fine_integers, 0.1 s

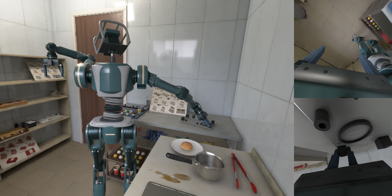R 99 -813 31, -48 -53 -70, 73 -68 1, 25. L 154 471 426, 0 0 -100, 0 -100 0, 110. Base. Camera -1039 -165 519, 97 -8 -22, -8 -100 3
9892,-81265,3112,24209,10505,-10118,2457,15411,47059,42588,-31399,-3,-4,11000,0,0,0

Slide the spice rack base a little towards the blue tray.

9544,-79936,3122,24828,9763,-10205,0,15420,47195,42520,-31414,-6,-13,11000,-2,-9,4
